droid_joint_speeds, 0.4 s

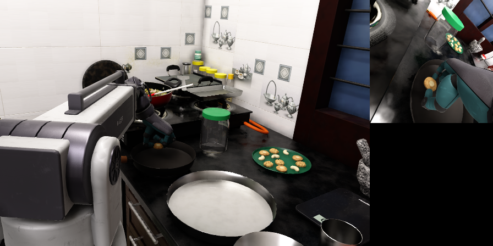R joints -57 87 43 -31 -80 79, 420 425 872, -10 2 -99, 94 -31 -10, 10, tips 17 25 105, 18 68 105, 7 33 73, -8 29 66, -17 31 59. Torso joints 614. Base. Camera 18 -405 1319, 48 80 -35, 86 -50 5

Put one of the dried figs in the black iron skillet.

[-0.01, -0.06, 0.003, -0.02, 0.04, 0.06, 0.90, -0.001, -0.007, 0.003, -0.002, 0.011, 0.004, 0.000, 0.000, 0.000, 0.000, 0.000, 0.000, 0.000, 0.000, 0.000, 0.000, 0.000, 0.000, 0.000]
